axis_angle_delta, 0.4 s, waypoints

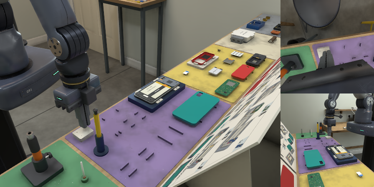R 383 -61 36, 2 -1 -100, 19 98 0, 2. Base. Camera 713 -456 449, -33 77 -55, 92 38 -1

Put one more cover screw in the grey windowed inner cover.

position: 6.1 13.6 3.9; rotation: -0.02 0.06 -1.00 3.5; gripper: 0.6
base: 0.0 0.0 0.0
